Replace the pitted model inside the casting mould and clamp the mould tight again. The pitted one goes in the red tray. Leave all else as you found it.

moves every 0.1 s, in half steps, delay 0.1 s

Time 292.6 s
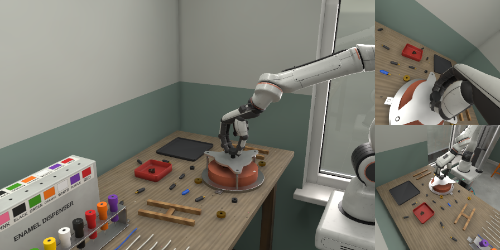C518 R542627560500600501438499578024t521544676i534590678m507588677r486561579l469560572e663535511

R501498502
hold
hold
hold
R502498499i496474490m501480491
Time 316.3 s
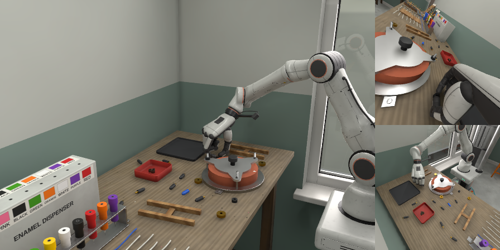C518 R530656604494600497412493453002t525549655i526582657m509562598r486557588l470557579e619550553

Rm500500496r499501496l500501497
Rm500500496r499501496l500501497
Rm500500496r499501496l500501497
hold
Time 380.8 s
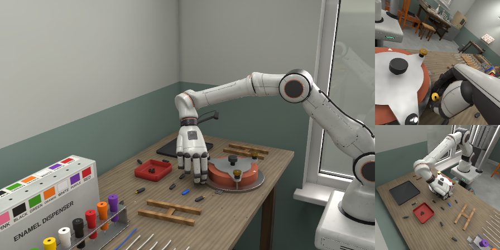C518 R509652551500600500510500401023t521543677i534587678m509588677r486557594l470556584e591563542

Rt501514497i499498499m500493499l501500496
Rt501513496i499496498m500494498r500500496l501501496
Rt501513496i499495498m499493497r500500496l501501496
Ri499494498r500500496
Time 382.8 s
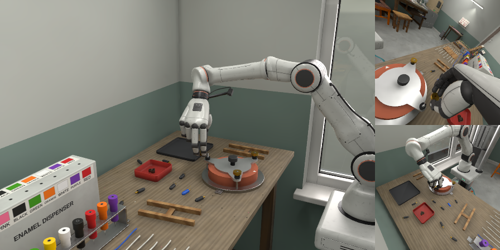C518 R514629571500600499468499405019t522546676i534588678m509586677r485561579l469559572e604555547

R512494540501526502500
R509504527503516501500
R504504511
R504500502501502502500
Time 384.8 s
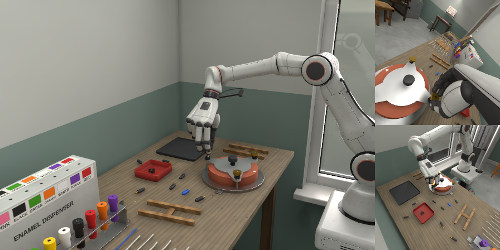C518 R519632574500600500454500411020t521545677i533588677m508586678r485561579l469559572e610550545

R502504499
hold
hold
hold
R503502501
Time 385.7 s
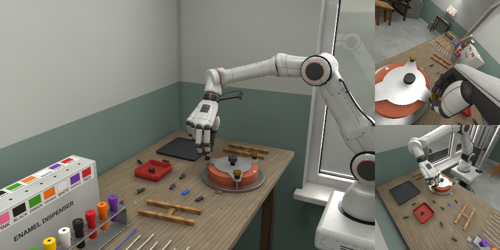C518 R519634574500600500453500412020t521546677i533588677m509586677r485561579l469559572e610550545

R503500501502574499500
R503500501501590502500t500514496m500492497
R502502503501590502500t500516495i499494498m500491496
R504502502501584502500t500518494i499493498m500490496
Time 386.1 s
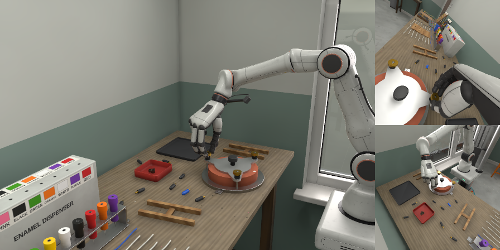C518 R519634574501600499415501447020t521546677i533588677m509586677r485561579l469559572e620543538

R504502502504574502500
R501500502504558502500t500517495
R501500502504530502500i499492498
R501500502503510501500
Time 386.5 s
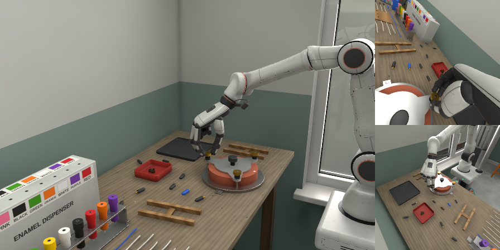C518 R519634574500600499400500495019t521546676i534588677m509586677r485561579l469559572e632537527

hold
hold
R484504512502494499500t500511497i499496499m500494498
R469504514500488500500t500502500i500499500m500499500
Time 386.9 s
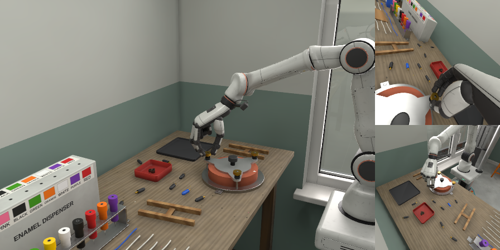C518 R518634575500600500400500494020t522544677i534586677m509583676r485561579l469559572e631537527

R474504480501486502500t500501499i500502500m500504501
R498500437501486502500t502504499i501505501m500507502
R536500447498486501500t506506499m500505501
R558500496498486501500t506508499i500504500m500504500
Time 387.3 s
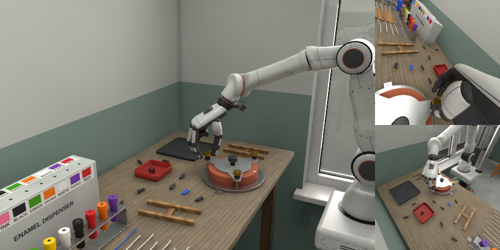C518 R519635568500600500401500484026t520541677i535589678m509588677r485561579l469559572e632537526

R537498564498488501500t501499500m500505500r500498503l501498503
R497500597500486500500r500497504l501498505
R461504553499486498500t500498500m498489496l501498503
R449504481499488498500i497490499r500500502l500500502
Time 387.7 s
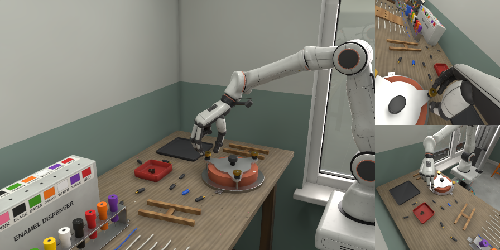C518 R519635580500600499403499474032t521541677i535595678m509593677r485559583l469557576e627539533

R475498426502488499500m500499500r500500502l500500502
R515496419503488501500i499500500m500501501r500500503l501498503
R548496456499488503500i500501500l501499503
R558498512498486501500t505509499r500500503
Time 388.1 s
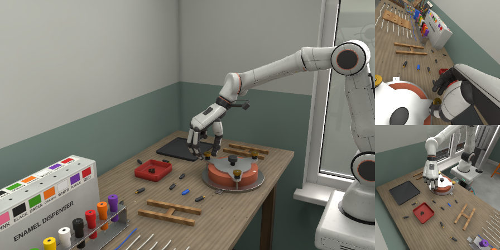C518 R520635568500600501406500466032t521539677i533592678m509592678r486558586l469556578e630538529

R524500572497486499500t501502499r500499504l501500502
R477502595499486498500i500501500m500497499r500498504l501500502
R454504543499488498500t499499500m499490497r500500503l501500502
R456504472502488499500i498491498m500497499r500500502l500500502
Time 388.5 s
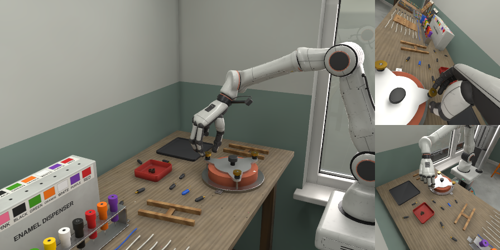C518 R517635580500600499410500457032t522541676i534595678m509593678r486557591l470556581e622542537

R489498423502488499500l500500502
R529496423501488502500i500499500m500501500r500500502l500500502
R554496466498488501500
R554498524498486501500t505509499r500500501l501500501
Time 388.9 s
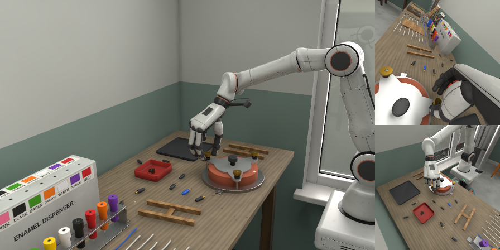C518 R521635568500600501414500449033t521538677i534592678m509593677r486558593l469556583e626539532

R510500576498486501500t501502499i500501500
R461500588499488498500t501500500m500498500l501500501
R448504533501488497500t499499500m499491498
R463504464500488500500i498492499
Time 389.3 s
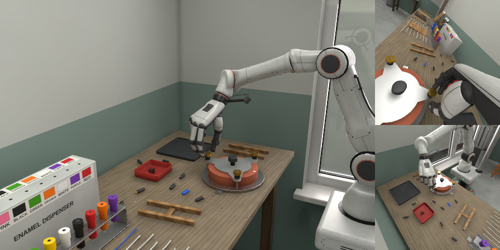C518 R518635580500600500419500442035t522540676i535599679m509594678r486557593l470556584e620543539

R504498424501488502500
R544496433501488502500m500501500r500500501
R560496476498488501500t506507500
R548498534500488500500t505508499
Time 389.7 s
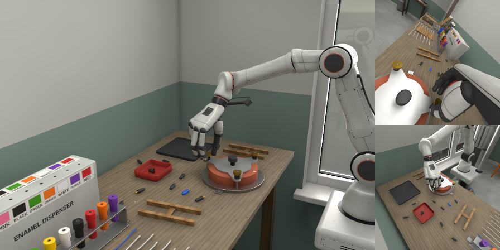C518 R521635568499600500425500434035t520537677i533593678m509593678r486557593l470556584e621542536

R497500574499486498500t501502500
R446502578497486499500t500499500i500501500m500498500
R441504530499488498500t499499500m499491498
R469504463502490499500i498493498
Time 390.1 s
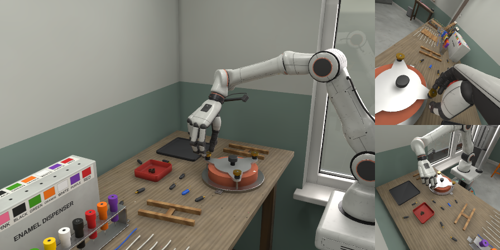C518 R515636579500600499433499426034t522540677i534596679m509594678r486557594l470556584e613549545

R514498425502488499500i500496499m500499500
R554496438503488501500i500499500
R563498484498488501500m500501500
R546496538498488501500t505509499
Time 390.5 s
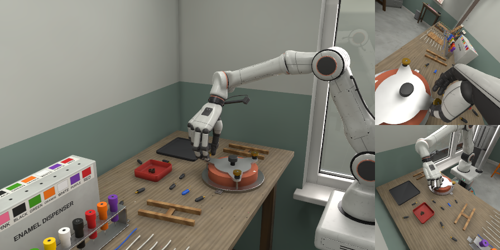C518 R523635569499600501439501421033t521538677i534593678m509593678r486557594l470556584e618544538

R495500570497488499500t501502500
R441502569497488499500
R435504531501488497500t499499500m499491498
R466504469502490499500
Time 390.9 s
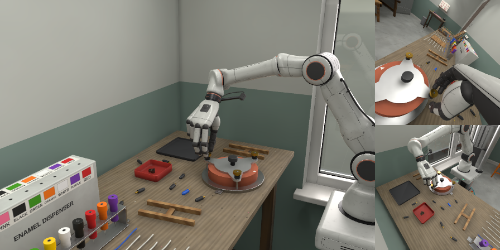C518 R515635579500600499447499415034t522540677i534598679m509594678r486557594l470556584e608553548

R513500432503488501500i499494499m500499500
R558496436503488501500i500499500
R551496477498492501500
R511498526t506510499i500501500
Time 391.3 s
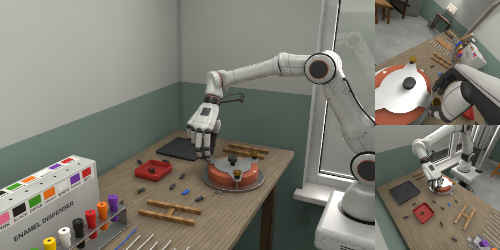C518 R522635569499600501454500411035t520537677i534592678m509593678r486557594l470556584e613547541

R485500546
R490502527t500501500
hold
hold
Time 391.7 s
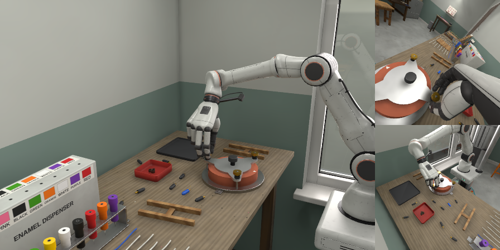C518 R519636574500600499454499411031t522540677i533593678m509593678r486557594l470556584e610550545

R503498501
hold
hold
R490498494
R472496484
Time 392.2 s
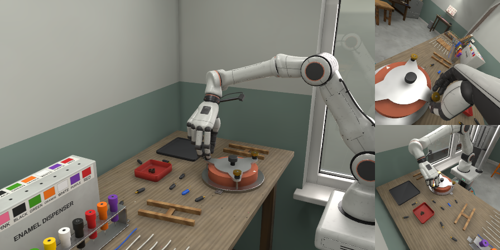C518 R519636574500600500454500411031t521540677i533593678m509593678r486557594l470556584e610550545

R488498472
R533498465500498500500
R556498485t502507499
R547498526t504510499
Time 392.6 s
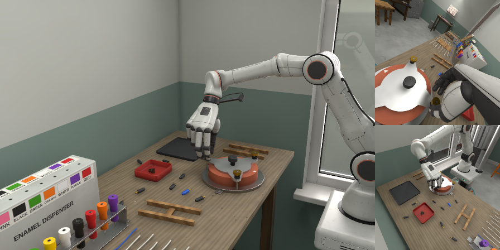C518 R522635570500600500455500411034t520537677i533593678m509593678r486557594l470556584e613547542

R500500556t502504499
R439500561t501500500
R429504530t500498500
R468504473i499493499m500496499
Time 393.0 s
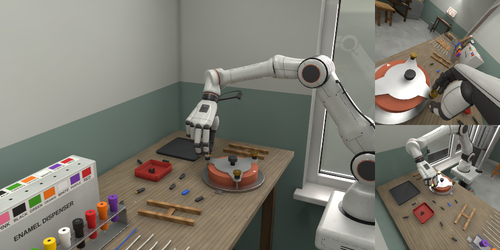C518 R516635579500600499455499411035t522541676i535600679m509594678r486557594l470556584e608553548

R517498439i499494499m500499500
R553494441i500499500
R561496478
R550498522t505509499m500501500
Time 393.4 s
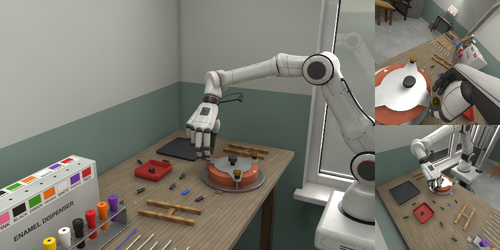C518 R522636570500600500455500411035t521537677i534593678m509593678r486557594l470556584e613547542

R506500554t501504500
R444500563t500501500
R425502535m499494498
R460504479m500494498
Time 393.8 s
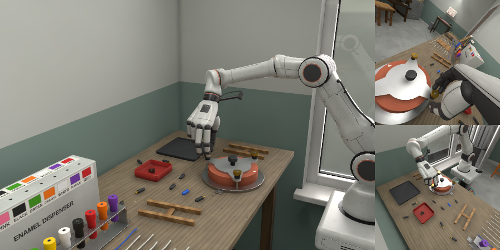C518 R515636579500600499455499411035t522540677i535598679m509594678r486557594l470556584e605555549

R511500440i499493499m500499500
R549494441i500498499
R562496475i500500499
R552498518t506508499i500501500
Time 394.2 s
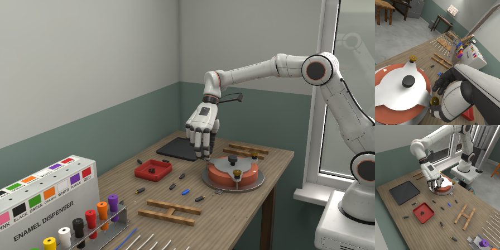C518 R522636570500600500455500411035t520537677i534592677m509593678r486557594l470556584e613547542

R511498551
R450500562t500501500
R424502540
R454506485m500493498
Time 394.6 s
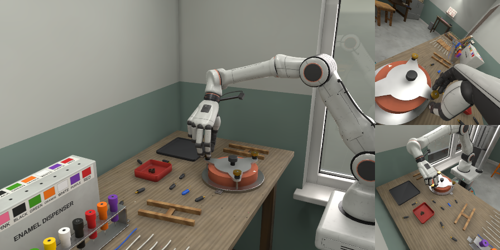C518 R515635579500600499455499411035t521540677i535599679m509594678r486557594l470556584e606555549

R506502443i498492498m500498499
R548494439i500498500m500500499
R561494469m500501500
R552498514t507508499i500501500
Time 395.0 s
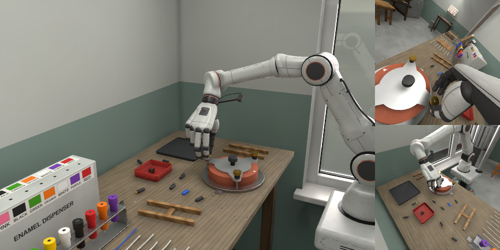C518 R521636570500600500455500411035t519536677i534592678m509593677r486557594l470556584e613548542

R518498550
R458500562t501501500
R430502546m499494499
R474504504t499499500m499491498
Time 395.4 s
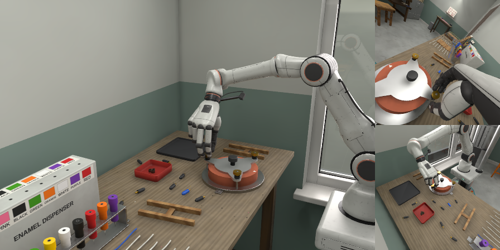C518 R518635578500600499455499411036t522540677i535600679m509597679r486557594l470556584e610551547

R522502471i498491499m500498500
R531498470i499493499
Rm500501500
Ri501500500
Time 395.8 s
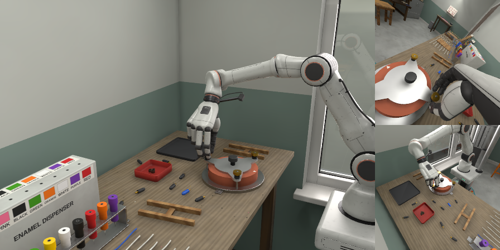C518 R520636575500600500455500411031t521540677i533592678m509593678r486557594l470556584e610550545

Ri501502500
hold
hold
Rt500504500i500497500m500496500
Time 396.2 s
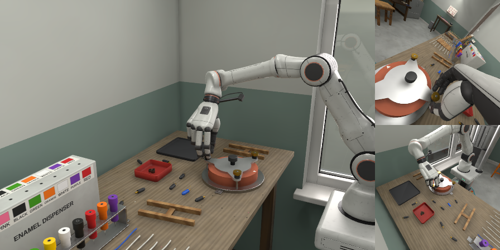C518 R519636575500600500455500411032t521540677i534593678m509593678r486557594l470556584e610551545

R502498499t500505500i500496500m500495500
Rt500505500m500495500
Rt500504500i500496500m500501499
Rt500504500i500496500m500501499
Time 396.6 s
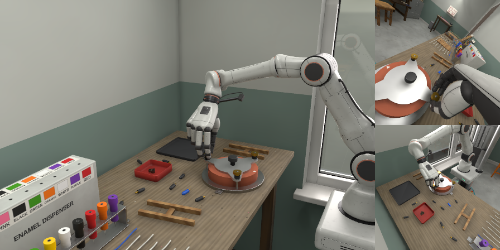C518 R519636574500600500455500411024t521545677i534589678m509590678r486557594l470556584e610550545

Rt500504500i500496500
Rt500501500i499500500m500498500
Rt501512496i498495498m500492498r500500497l500500498
Rt502522492i498490496m499488495r500500496l501500496
Rt503527490i498486495m499486494r500500496
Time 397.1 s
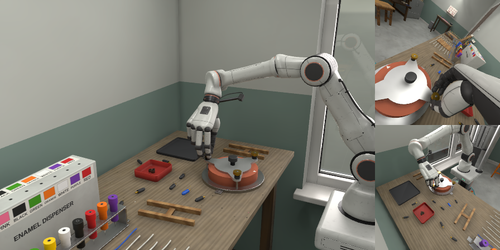C518 R519636575500600500455500411020t521547676i533588678m509590678r486557592l470556583e610551545

Rt502520493i498490497m500489496r500500496l501501496
Rt502520493i498490497r500500496l501501496
Rr500501496
Ri498489497r500501496l500501497
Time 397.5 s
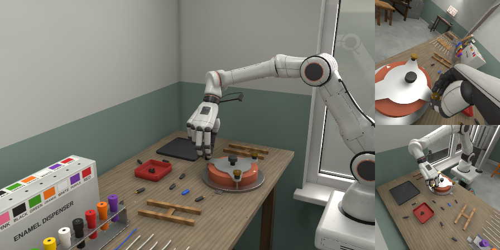C518 R519636575500600500455500411019t522548676i534587677m509589677r486557587l470557578e610551545

R502496499500512500500r500501496l500501497
R502496499500548500500
R503498498502582499500r499501496l500501497
R503498498503590501500t503524492i498488496m499488495
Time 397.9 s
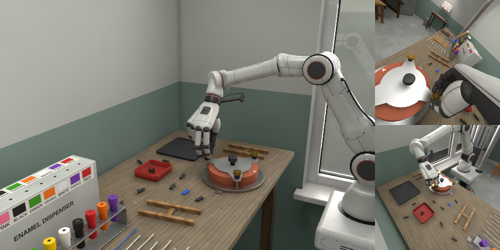C518 R519636574501600499435500424019t521548676i534587678m509589677r486558583l470558575e617545540

R502498499504588502500t504527490i498487495m499486494r499501497l500501498
R502498499504580502500t505530489i497486495m499485494r500502498l500501499
R503496501504568502500
R503496501503558501500r500502499
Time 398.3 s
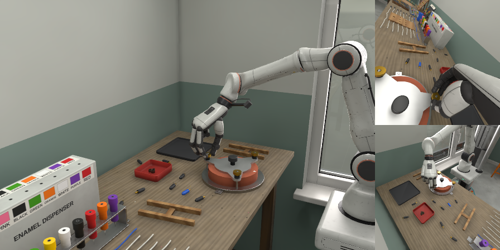C518 R520636574501600499403501477018t519549676i534586677m509589677r486560580l469559572e630538529

R501498502503552501500t507530489i497486495
R501498502503550501500
R502498503503546501500
R502498503504542500500
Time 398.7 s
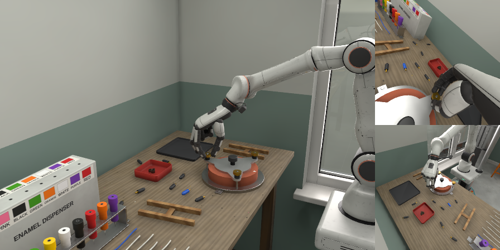C518 R520636573500600499401500515018t519549676i534586677m509589677r486561579l469560572e636536523

R502498503503540498500
R502498503502540499500
R503498505502540499500
R503498505503540498500t510530489
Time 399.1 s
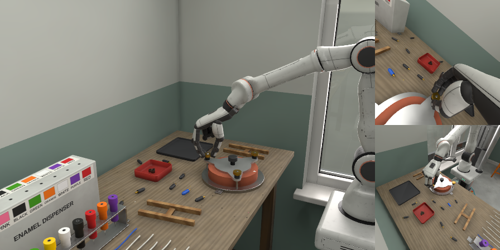C518 R519636573500600499408500540017t518549676i534586677m509589677r486561579l469560572e638535521

R503498505503542498500
R504498507502544499500
R504498507501546497500
R504498507502546496500t513530488i496486495m499484493
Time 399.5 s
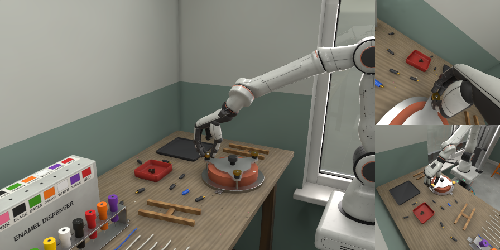C518 R519636573499600499427500568017t517549676i535585677m509590678r486561579l469560572e637535519

R505498509502544496500
R505498509502530499500
Rt516531488
hold
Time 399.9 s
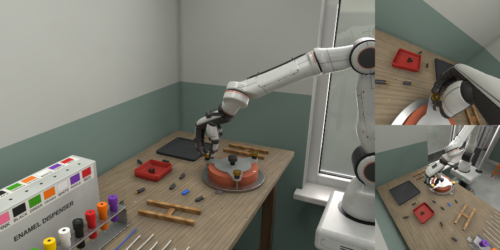C518 R518636573498600499444500583017t515549675i534585677m509589678r486561579l469560572e635536519

hold
Rt509516496i498493498m500492497
R508498509501504497500t499500500i500499500m500499500
Rt500499500i500501500m500501500
Rt500499500i500502500m500502500
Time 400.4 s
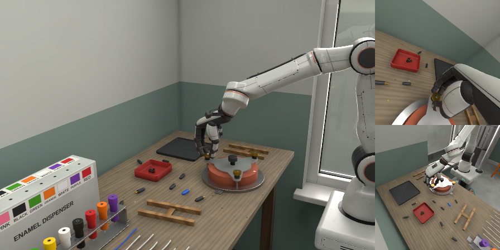C518 R519636573499600500444500583020t514547676i535586678m509590678r486561579l469560572e635536519

Rt500499499i499501499m500503500
Rt500498499i499502499m500503500
Rt503492500i499507500m500506500r500500504l501497503
Rt505493501i499508501m500504500r500498505l500498504
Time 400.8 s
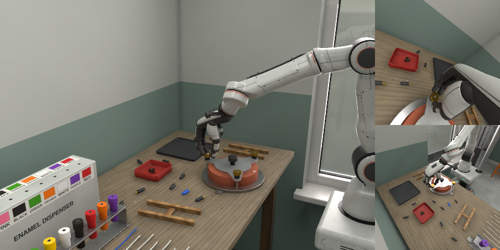C518 R519636574500600500445500584025t515544675i534589677m509593678r486561579l469560572e634536519

Rt505495501i499506501m500501500r500497510l501497508
Rt504498501i500501500m500499500l501499505
Rr500500505
Rr500500503l500500502
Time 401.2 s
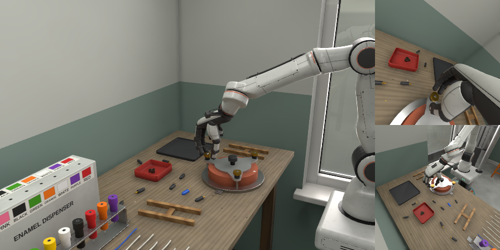C518 R519636574500600500446500584036t520538676i534595678m509595678r486558589l469556580e634536519

Rr500500503l500500502
Rl500500502
Rr500499502l501500502
Rr500499502l501500502
hold
R502488499t500497500i500503500m500503500l500499502
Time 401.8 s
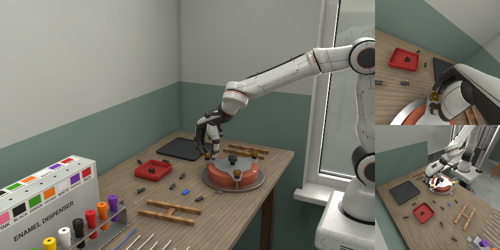C518 R519636574500600500446500584036t521537677i534595678m509595678r486557594l470556584e634536519

R503470498l500499501
R511460487
R523464468
R537474444
